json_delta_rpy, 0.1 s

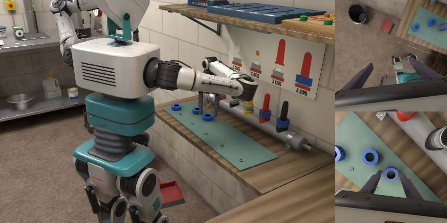R 447 -220 42, 0 0 -100, 10 -100 0, 67. L 328 196 325, 0 0 -100, 0 -100 0, 128. Base. Camera -879 -827 718, 76 49 -42, 54 -84 -1

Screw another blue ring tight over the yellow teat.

{"right": {"position": {"x": -0.2, "y": -0.2, "z": -5.6}}}
